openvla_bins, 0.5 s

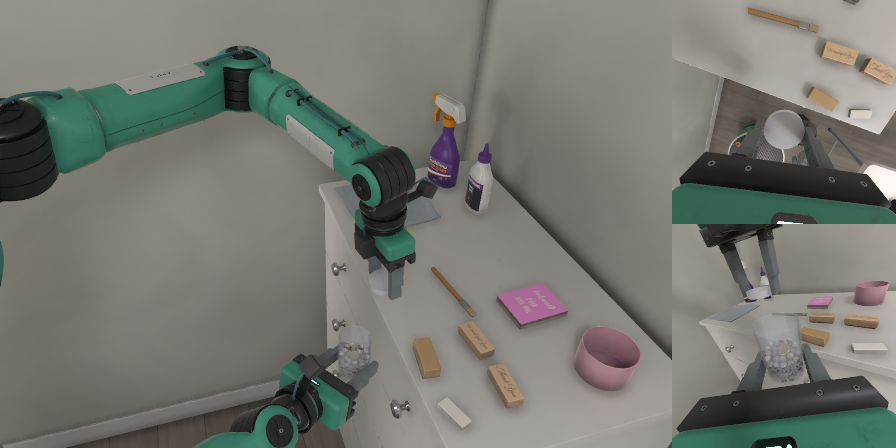R 32 217 867, 61 -29 73, 78 38 -50, 51. L 81 93 907, 7 77 63, 45 55 -71, 55. Camera 1715, 0 -79 -61

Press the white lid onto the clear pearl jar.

128 128 128 128 128 128 95 95 153 58 128 128 128 105
